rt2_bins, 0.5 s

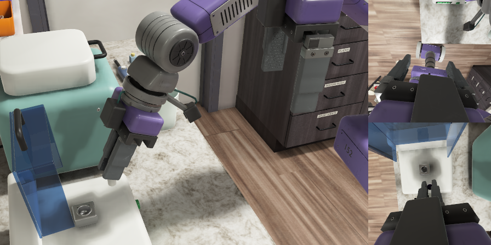R 654 -5 158, 43 13 -89, 28 -96 0, 13. L 421 83 348, 0 0 -100, 0 -100 0, 94. Camera 636 520 607, -15 -81 -57, -98 18 2

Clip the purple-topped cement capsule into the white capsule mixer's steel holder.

0 161 146 117 128 128 128 254 128 128 128 128 128 128 0
